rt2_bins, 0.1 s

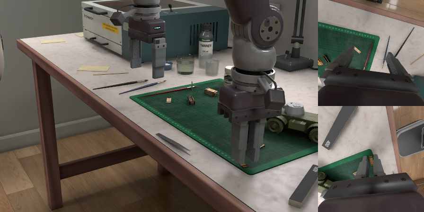R 488 -291 29, -1 0 -100, -97 22 1, 18. L 533 106 80, 0 0 -100, 0 100 0, 94. Camera 3 -748 374, 52 77 -37, 83 -55 0

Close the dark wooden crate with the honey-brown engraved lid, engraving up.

0 128 128 125 128 128 128 207 128 128 128 128 128 128 0
